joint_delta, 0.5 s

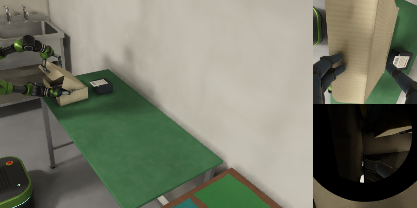R joints -24 -1 64 -99 -63 24, 596 -148 99, 99 5 -11, -5 100 0, 0, tips 0 -7 145, 12 7 146, -12 6 146. L joints -39 5 108 -38 -68 -138, 531 -26 230, 32 2 -95, 95 5 32, 80, tips 0 49 145, 12 -51 147, -12 -45 147. Torso joints 795. Base. Camera -20 -1814 1071, 54 66 -52, 80 -59 9

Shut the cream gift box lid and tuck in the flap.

R498506480483490526500t500526484i500481490m500480489 L484475480438557559502t500500500i500503500m500493500 B500500500
